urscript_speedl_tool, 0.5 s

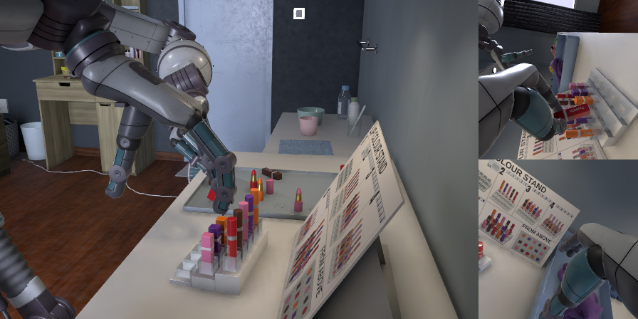R -89 209 550, 0 100 0, 97 0 -23, 119, tips 21 -14 152, 30 130 154, 6 130 155. L -42 299 900, 65 64 -41, 43 15 89, 4, tips 21 -41 153, 24 -73 155, 9 -56 79. Base. Camera 462, 0 30 96, 100 0 0

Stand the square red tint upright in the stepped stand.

speedl(in_tool([0.000, 0.000, 0.000, 0.00, 0.00, 0.00]), a=5) # right
rq_move(0) # right
set_thumb([0.000, 0.000, 0.000]) # right
set_index([0.000, 0.000, 0.000]) # right
set_middle([0.000, 0.000, 0.000]) # right
speedl(in_tool([0.027, -0.034, 0.032, -0.08, -0.22, -0.37]), a=5) # left
rq_move(255) # left
set_thumb([0.000, 0.000, 0.000]) # left
set_index([0.000, 0.000, 0.000]) # left
set_middle([0.000, 0.000, 0.000]) # left
set_base([0.000, 0.000, 0.000])
